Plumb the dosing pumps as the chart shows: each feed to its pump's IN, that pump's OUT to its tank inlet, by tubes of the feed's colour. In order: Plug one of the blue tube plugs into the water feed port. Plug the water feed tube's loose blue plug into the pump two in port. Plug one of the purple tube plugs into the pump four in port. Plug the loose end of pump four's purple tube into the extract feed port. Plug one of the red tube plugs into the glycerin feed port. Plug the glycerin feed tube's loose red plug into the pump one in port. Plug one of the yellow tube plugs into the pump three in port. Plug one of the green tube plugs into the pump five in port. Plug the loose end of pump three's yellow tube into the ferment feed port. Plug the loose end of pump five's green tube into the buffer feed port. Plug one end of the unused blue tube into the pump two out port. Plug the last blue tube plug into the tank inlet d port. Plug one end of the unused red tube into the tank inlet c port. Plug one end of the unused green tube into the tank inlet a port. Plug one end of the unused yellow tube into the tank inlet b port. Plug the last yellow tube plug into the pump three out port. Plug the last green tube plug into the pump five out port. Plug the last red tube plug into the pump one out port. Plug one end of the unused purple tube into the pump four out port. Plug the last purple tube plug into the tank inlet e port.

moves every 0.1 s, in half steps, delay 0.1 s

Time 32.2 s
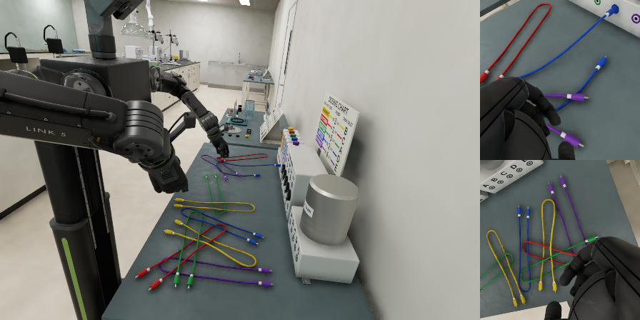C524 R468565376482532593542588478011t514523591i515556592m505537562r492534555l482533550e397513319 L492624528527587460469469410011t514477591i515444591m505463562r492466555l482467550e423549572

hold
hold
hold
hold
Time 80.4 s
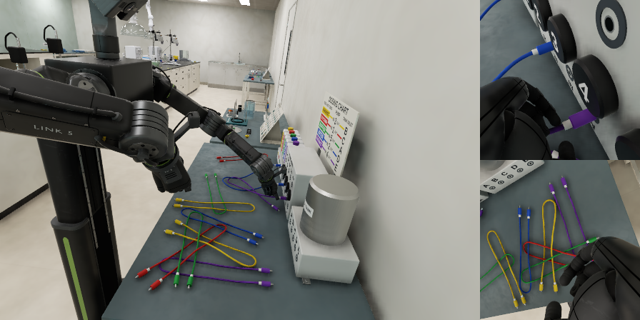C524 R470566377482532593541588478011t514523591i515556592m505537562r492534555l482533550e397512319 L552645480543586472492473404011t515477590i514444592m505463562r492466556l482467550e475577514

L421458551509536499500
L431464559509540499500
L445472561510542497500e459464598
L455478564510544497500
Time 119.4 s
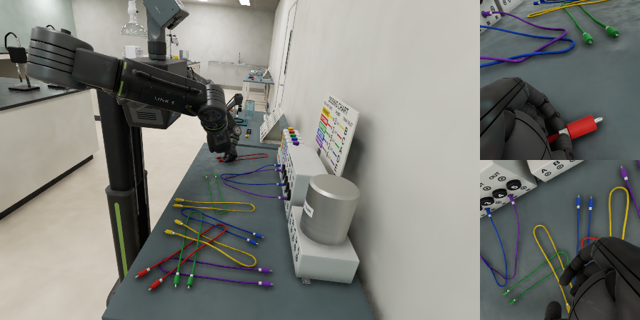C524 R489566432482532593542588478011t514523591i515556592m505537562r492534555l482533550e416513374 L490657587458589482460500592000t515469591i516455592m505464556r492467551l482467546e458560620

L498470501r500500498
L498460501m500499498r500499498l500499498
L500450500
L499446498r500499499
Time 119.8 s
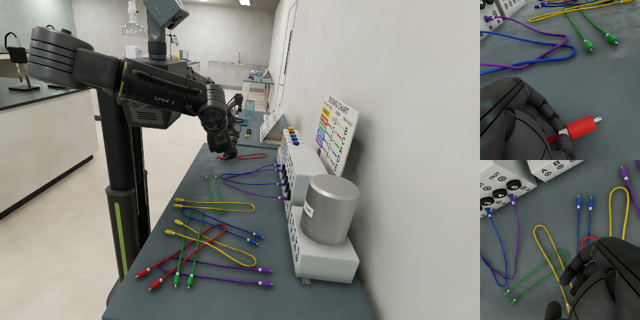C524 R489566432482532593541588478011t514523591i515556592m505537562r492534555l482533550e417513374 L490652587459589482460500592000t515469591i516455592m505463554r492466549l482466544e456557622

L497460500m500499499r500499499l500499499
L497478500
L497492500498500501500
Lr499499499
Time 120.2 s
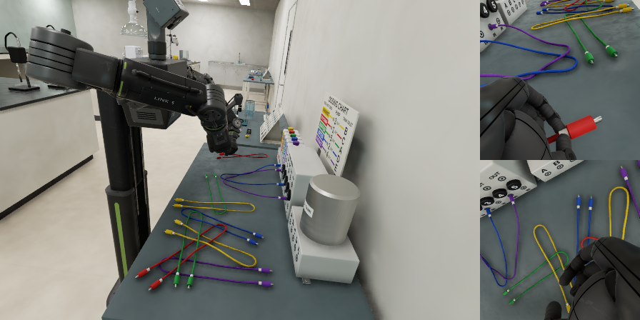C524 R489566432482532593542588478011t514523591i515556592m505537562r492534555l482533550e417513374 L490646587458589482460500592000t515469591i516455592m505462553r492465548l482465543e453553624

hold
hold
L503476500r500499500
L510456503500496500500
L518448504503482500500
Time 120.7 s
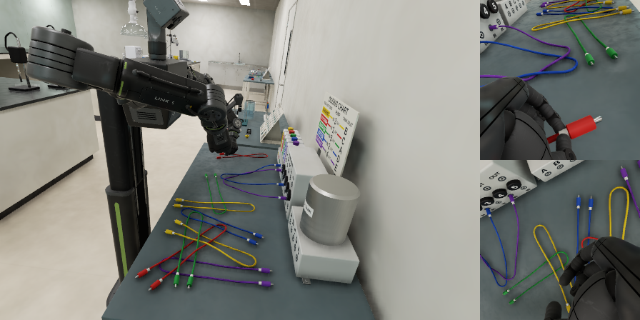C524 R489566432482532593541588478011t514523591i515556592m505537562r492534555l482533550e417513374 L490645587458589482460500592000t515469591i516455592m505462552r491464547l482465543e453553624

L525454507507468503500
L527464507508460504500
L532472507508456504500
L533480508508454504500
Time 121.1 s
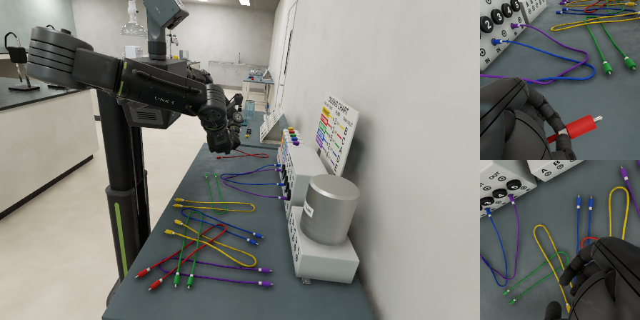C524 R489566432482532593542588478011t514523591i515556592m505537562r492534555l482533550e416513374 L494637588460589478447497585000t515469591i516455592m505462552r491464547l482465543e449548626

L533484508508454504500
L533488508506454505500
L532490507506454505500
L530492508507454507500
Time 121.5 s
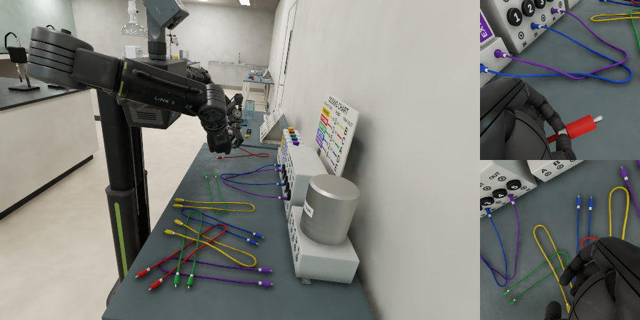C524 R489566432482532593541588478011t514523591i515556592m505537562r492534555l482533550e417513374 L500634589464589472426491567000t515469591i516455592m505462552r491464547l482465543e446545627

L530494508507454507500
L530496508505454507500
L532496507505456507500
L530496508503456508500
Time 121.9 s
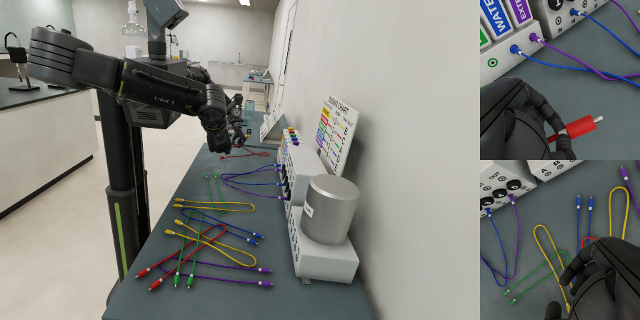C524 R489566432482532593541588478011t514523591i515556592m505537562r492534555l482533550e417513374 L506633590468589466412485544000t515469591i516455592m505462552r491464547l482465543e445544627

L529496506503454508500
L529498506503454508500
L529500506504454509500
L529500506503454510500
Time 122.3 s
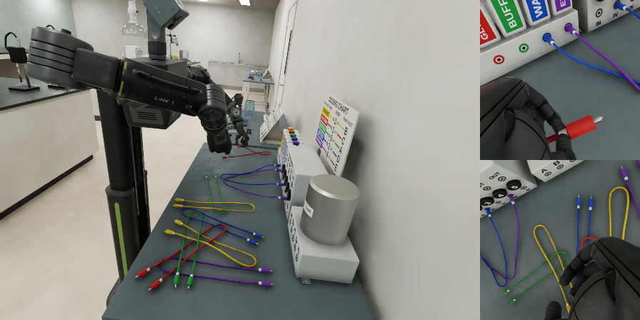C524 R489566432482532593541588478011t514523591i515556592m505537562r492534555l482533550e417513374 L512633591474588460404480519000t515469591i516455592m505462552r491464547l482465543e445543627

L529500506501454509500
L529498506501454509500
L529500506500454510500
L527500507499454508500
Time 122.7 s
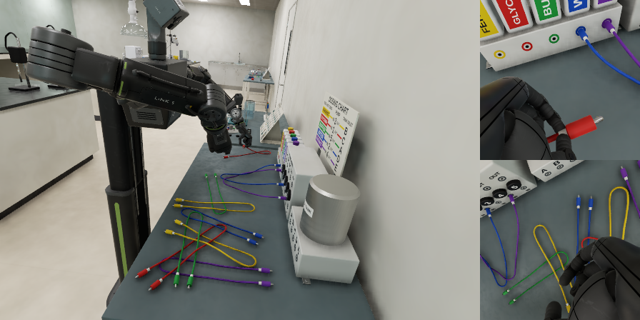C524 R489566432482532593541588478011t514523591i515556592m505537562r492534555l482533550e417513374 L517633592480587455404474493000t515469591i516455592m505462552r491464547l482465543e446544627

L527500507499452508500
L529500506499452508500
L529500506497454510500e521506495
L529502506497454510500e527504493
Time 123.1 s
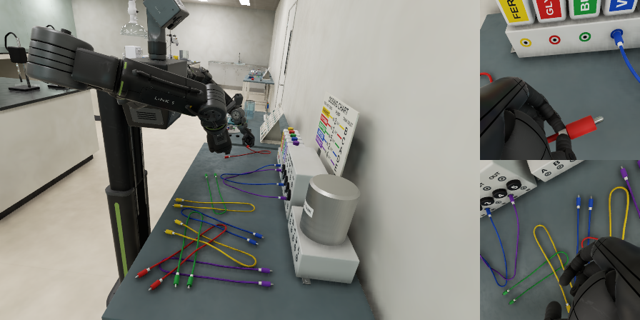C524 R489566432482532593541588478011t514523591i515556592m505537562r492534555l482533550e417513374 L523633593488586450411468467000t515469591i516455592m505462552r491464547l482465543e449545626

L529502506496454508500
L531502505496454508500
L529504506496454508500
L531504505496454508500
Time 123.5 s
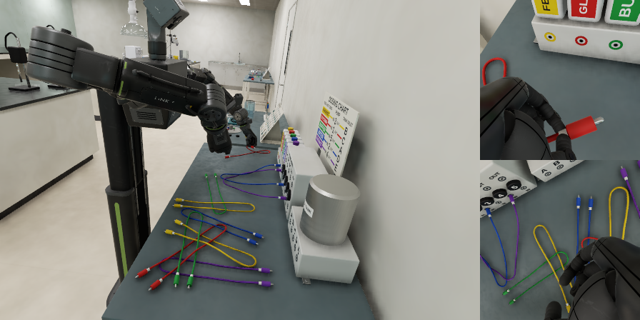C524 R489566432482532593541588478011t514523591i515556592m505537562r492534555l482533550e417513374 L528634594498584446425463446000t515469591i516455592m505462552r491464547l482465543e452546625

L531506505495454506500
L532506504493454507500
L532508504492452506500
L534510503492454506500
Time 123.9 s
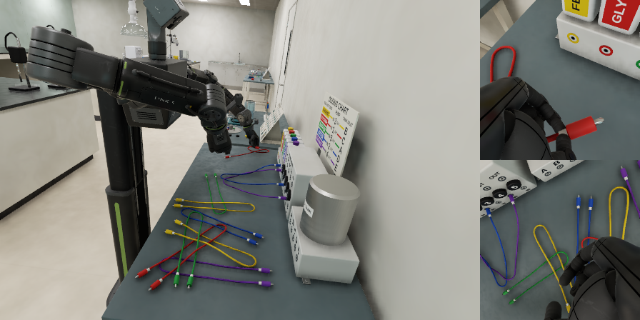C524 R489566432482532593541588478011t514523591i515556592m505537562r492534555l482533550e416513374 L534635595509582444444458429000t515469591i516455592m505462552r491464547l482465543e457548623

L534514503493454505500
L536516502493454505500
L538520502493454505500
L541522503492454503500
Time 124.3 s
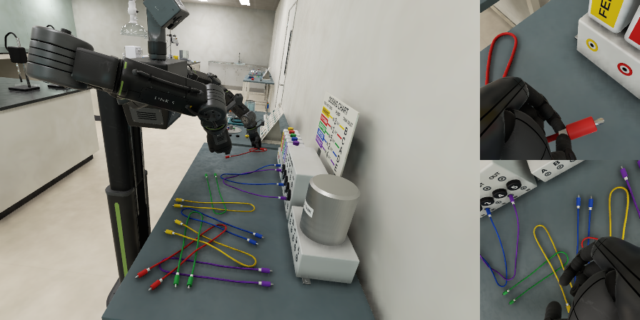C524 R489566432482532593541588478011t514523591i515556592m505537562r492534555l482533550e416513374 L541637595522580444467452419000t515469591i516455592m505462552r491464547l482465543e462551621

L544526500491456501500
L544534500494466502500
L546536499496476501500
L539534499t501492496i502508495
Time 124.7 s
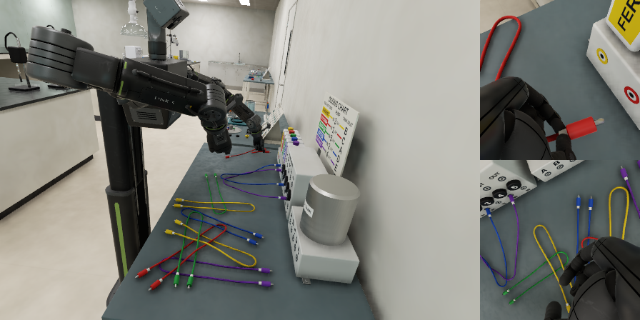C524 R489566432482532593541588478011t514523591i515556592m505537562r492534555l482533550e416513374 L549642596534578447489448416000t515469591i516455592m505462552r491464547l482465543e469556616

L530526498t501491495i502509494
L516516498t501490494i502510493
Lt501491495i502509494
Lt500494497i501506496
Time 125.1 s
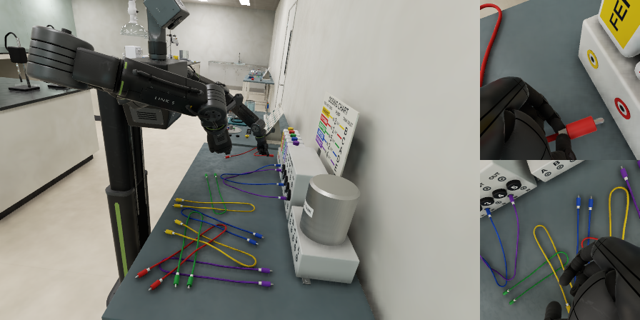C524 R489566432482532593541588478011t514523591i515556592m505537562r492534555l482533550e416512374 L555647596536577448493447416000t515469590i516456592m505462552r491464547l482465543e474561611

Li501506497
hold
hold
L508504501
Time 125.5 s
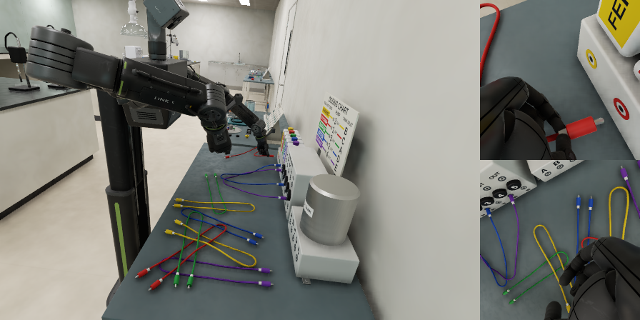C524 R489566432482532593542588478011t514523591i515556592m505537562r492534555l482533550e416512374 L555647596537577449493447415000t515469590i516455592m505462552r491464547l482465543e475561611

L518506502
L523506501
L523502501e525504480
L522500499
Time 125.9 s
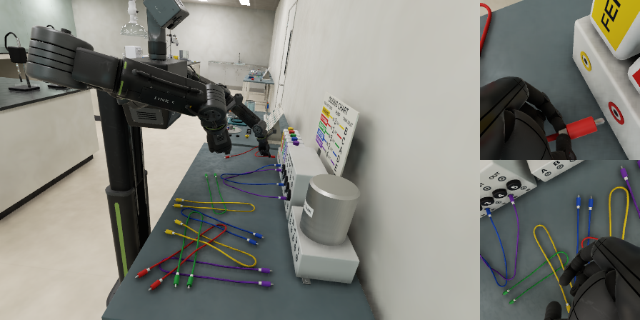C524 R489566432482532593542588478011t514523591i515556592m505537562r492534555l482533550e416513374 L558648596536578448493447415000t515469591i517455592m505462552r491464547l482465543e477562608

L518496497
L517492493
L515490490
L511490492t501493497i501508496
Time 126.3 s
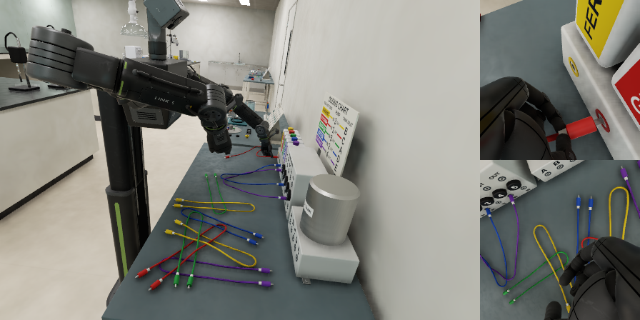C524 R489566432482532593541588478011t514523591i515556592m505537562r492534555l482533550e416513374 L561648596536578449493447415000t515469590i517455592m505462552r491464547l482465543e480563606

L510492493t501492496i501509495
Lt500490495i500510494
Lt500489494i499510493
Lt501488493i501512492
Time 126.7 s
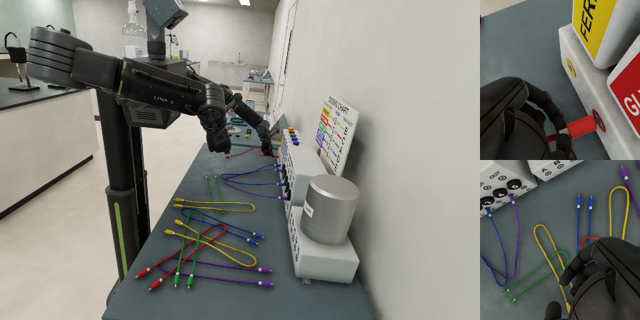C524 R489565432482532593542588478011t514523591i515556592m505537562r492534555l482533550e417513374 L562648595536578449494447415000t515469590i517455592m505462552r491464547l482465543e480563605

Li502512492
L505496497
L504494492
hold
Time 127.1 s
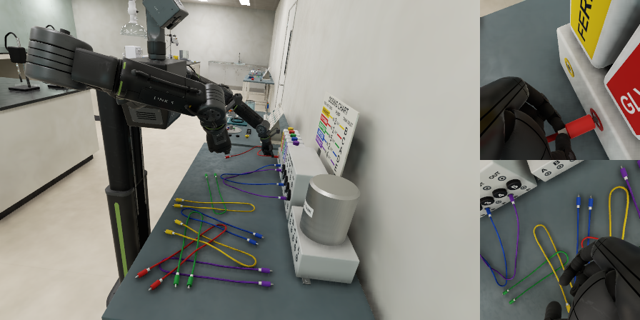C524 R489565432482532593542588478011t514523591i515556592m505537562r492534555l482533550e417513374 L562648595537578449494447415000t515469590i516455592m505462552r491464547l482465543e480563605

L505494494
hold
hold
L511494495
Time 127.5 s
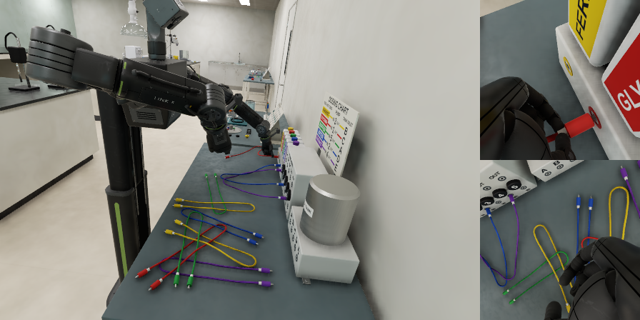C524 R489566432482532593542588478011t514523591i515556592m505537562r492534555l482533550e417513374 L562647594537578449494447415000t515468590i516455592m505462552r491464547l482465543e480562606

L515494494
L520494493
L524496493
L526498491
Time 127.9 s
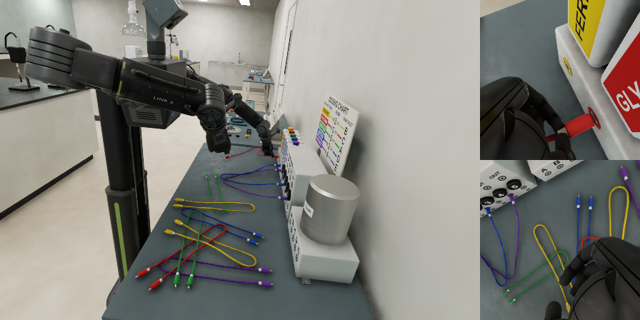C524 R489565432482532593542588478011t514523591i515556592m505537562r492534555l482533550e417513374 L563647594537578449494447415000t515468590i516455592m505462552r491464547l482465543e481563605

L524496493
L524494493
hold
hold
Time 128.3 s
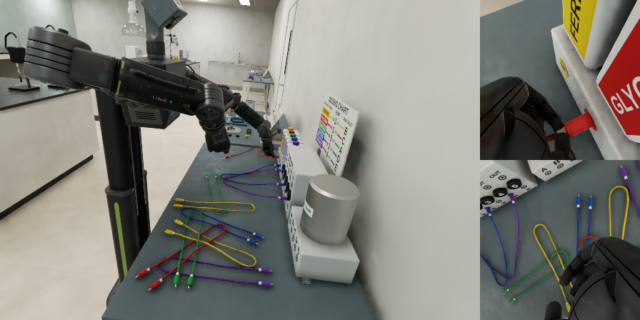C524 R488565432482532593542588478011t514523591i515556592m505537562r492534555l482533550e417513374 L563647594536578449494447415000t515468590i516455591m505462552r491464547l482465543e482563603

hold
L514496495
L503498498
L499498498
L497498500
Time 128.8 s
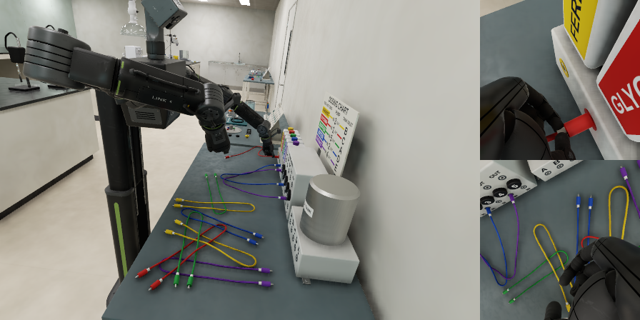C524 R488565432482532593542588478011t514523591i515556592m505537562r492534555l482533550e417513374 L563647594537578449493447415000t515468590i516455591m505462552r491464547l482465543e481563604

L497498500t501493496i502507495m500500502r500500501l500500501
Lt500502500i500497499m500501505r500503503l501501505
Lt499508500i498490500m500502507r500502507l500501504
L502496499t498509501i496489501m500500505l501502506
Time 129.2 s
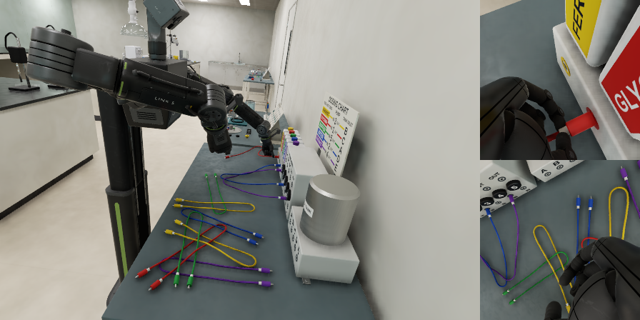C524 R489566432482532593541588478011t514523591i515556592m505537562r492534555l482533550e417513374 L563648594537578449493447415000t516468590i519455591m505462554r492465548l482465544e481563605

Lt499508501i497490501m500500505r500500504
Lt500503500i499496500
Lt500501500i499500500r500500501l500500501
Li500501500m500500501r500500501
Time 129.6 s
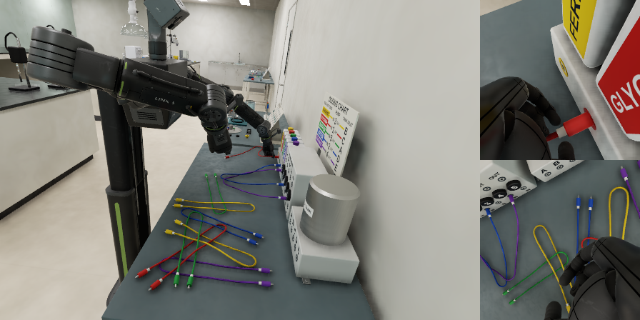C524 R489566432482532593541588478011t514523591i515556592m505537562r492534555l482533550e416513374 L563647594537578449493447415012t514477590i514443592m505463561r492466554l482467550e481563605

hold
L493496500
L475488503
L455476505500502500500
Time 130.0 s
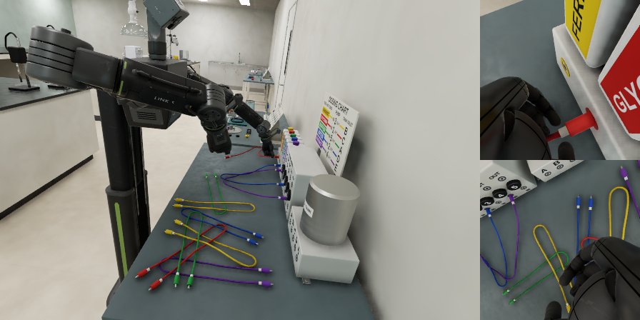C524 R489566432482532593542588478011t514523591i515556592m505537562r492534555l482533550e416513374 L563647594537578449493447415011t514477590i514444592m505463562r492466555l482467550e480563605

L441468510504514499500
L437466511506528498500
L441470510508540497500
L448476510508544497500
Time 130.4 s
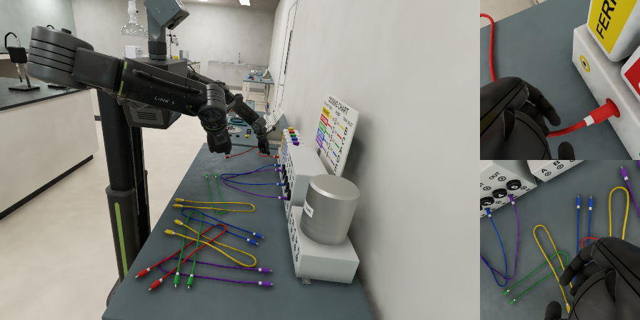C524 R489566432482532593541588478011t514523591i515556592m505537562r492534555l482533550e416512374 L554643595534579448487449415011t514477590i514444592m505463562r492466555l482467550e473558613

L454480511509546496500
L458482510509546496500
L461484511509546496500
L462484512508544494500
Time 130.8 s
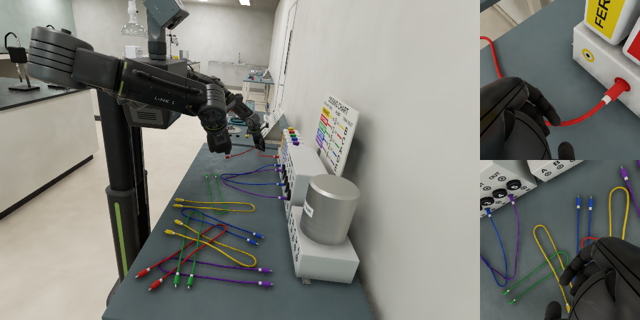C524 R489566432482532593541588478011t514523591i515556592m505537562r492534555l482533550e416513374 L546639597521581445464454419011t514477590i514444592m505463562r492466555l482467550e465554619

L465486513507544493500
L465488513507546493500
L468490513507546493500
L469490512507546493500
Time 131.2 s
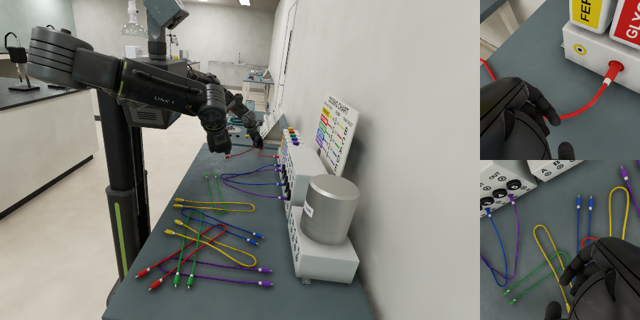C524 R489566432482532593542588478011t514523591i515556592m505537562r492534555l482533550e416513374 L540637599509583445442460429011t514477590i514444592m505463562r492466555l482467550e460551622

L471490511506544491500
L471490511506544491500
L471492511505544489500
L469492512505546489500
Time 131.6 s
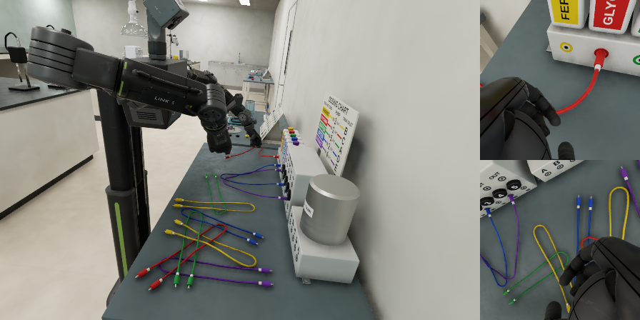C524 R489566432482532593541588478011t514523591i515556592m505537562r492534555l482533550e416513374 L534636601499585447423466446011t514477590i514444592m505463562r492466555l482467550e455548624

L469494512505546489500
L471494511503546490500
L472496513502546489500
L471496511502546489500
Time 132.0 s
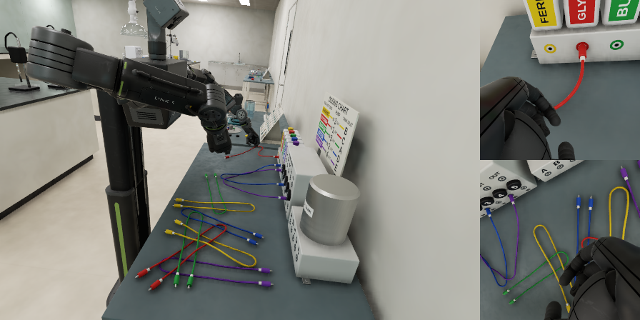C524 R489566432482532593542588478011t514523591i515556592m505537562r492534555l482533550e416513374 L529635603490587451410472468011t514477590i514444592m505463562r492466555l482467550e452547625

L472496513502546489500
L471496511500546490500
L471498511499546488500
L470498509497546490500
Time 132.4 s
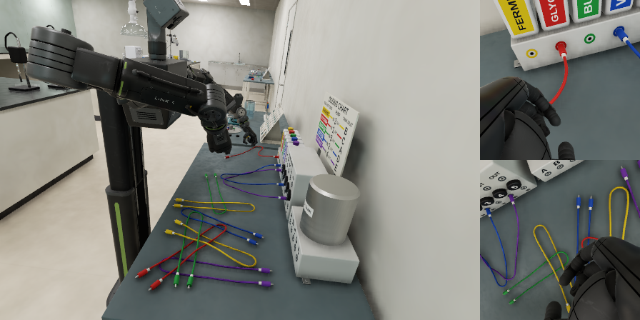C524 R489566432482532593541588478011t514523591i515556592m505537562r492534555l482533550e417513374 L524635606483588455403478493011t514477590i514444592m505463562r492466555l482467550e450547626

L470500509496546488500
L470500509496546488500
L470502509496546488500
L470502509496546488500e508506497
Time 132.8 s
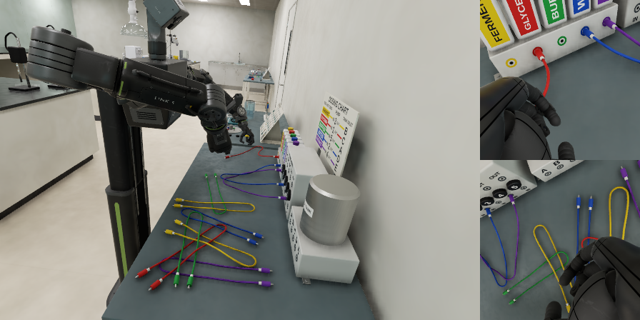C524 R489566432482532593541588478011t514523591i515556592m505537562r492534555l482533550e417513374 L519635607477588459403484520011t514477590i514444592m505463562r492466555l482467550e449548626

L467506509496546491500e514508495
L467508509494546492500
L466512507494546492500
L466516504494546492500
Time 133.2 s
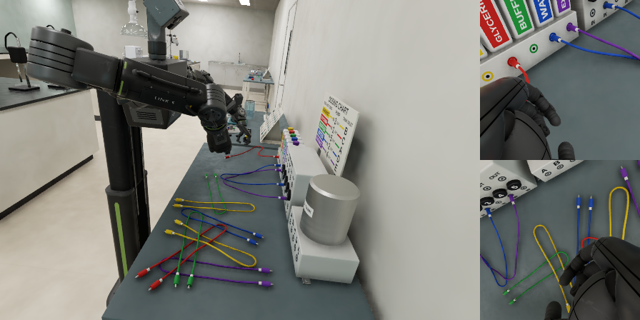C524 R489566432482532593542588478011t514523591i515556592m505537562r492534555l482533550e417513374 L514636609472589464411491545011t514477590i514444592m505463562r492466555l482467550e450549625

L466522504493544493500
L465528503493542493500
L467534499494536495500
L468538493495526496500
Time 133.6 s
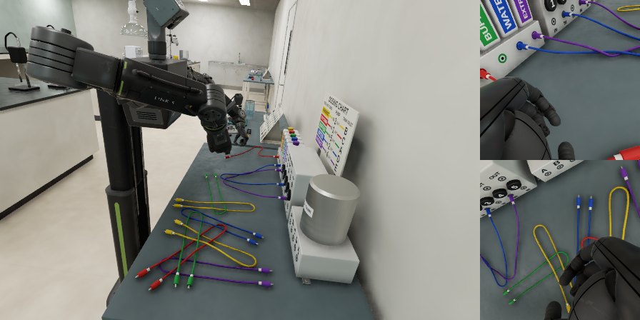C524 R489566432482532593541588478011t514523591i515556592m505537562r492534555l482533550e417513374 L508639610468589468426497567011t514477590i514444592m505463562r492466555l482467550e454554623

L474538491
L480532492
L488520494500502500500
L493510497
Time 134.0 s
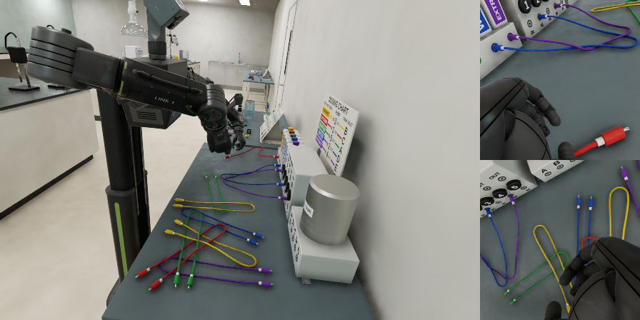C524 R489566432482532593541588478011t514523591i515556592m505537562r492534555l482533550e417513374 L504646609466589470434500575011t514477590i514444592m505463562r492466555l482467550e455558621

hold
L497500500
hold
hold
L490506493
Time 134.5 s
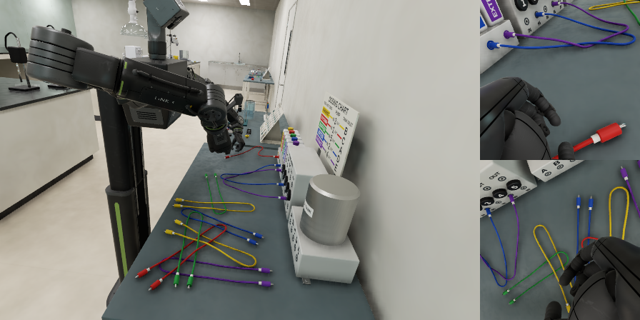C524 R489566432482532593541588478011t514523591i515556592m505537562r492534555l482533550e417513374 L503647609465589470435500576011t514477590i514444592m505463562r492466555l482467550e455559621

L482512486e485506503
L475520479502502499500
L473524475
L475526476
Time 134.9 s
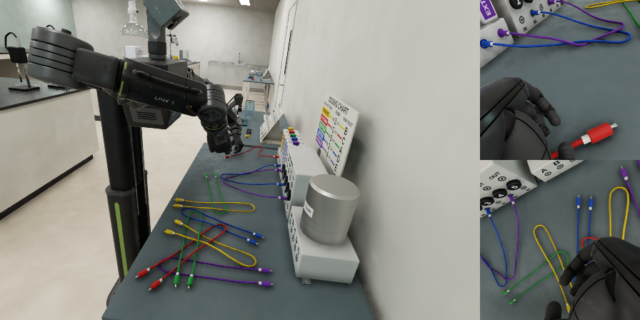C524 R489566432482532593541588478011t514523591i515556592m505537562r492534555l482533550e416513374 L500650606465589471435500576011t514477590i514444592m505463562r492466555l482467550e454560622

L479526481
L486526488
L493526493t500498500i500503500e499526491
L496520498i500502499e499526491
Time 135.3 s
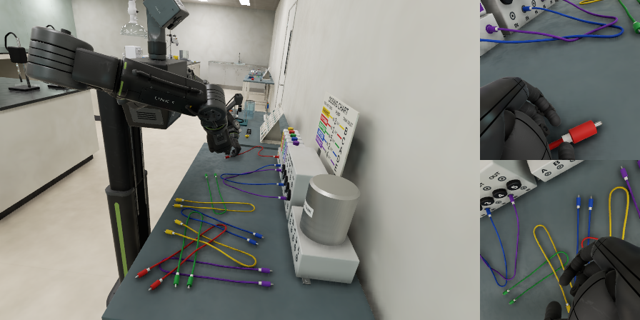C524 R489566432482532593541588478011t514523591i515556592m505537562r492534555l482533550e417513374 L497655604465589471435500576011t514477590i514444592m505463562r492466555l482467550e453561621

L497514500t501494498i501506497m500500498r500500498l500500498e497522492
Lt501500500i500501500m500500501r500500501l501500500
Lt501497499i501504499m500500499r500500499l500500499
L499500498t500501501i500499501m500500501r500500501l500500501
